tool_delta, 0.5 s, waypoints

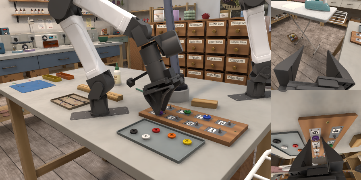R 63 263 649, 32 92 -22, 59 -1 81, 35. L 549 177 614, -24 41 -88, -92 19 34, 75. Camera 290, -1 29 96, 100 5 0

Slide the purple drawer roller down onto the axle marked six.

R507496491501504499501 L500500500
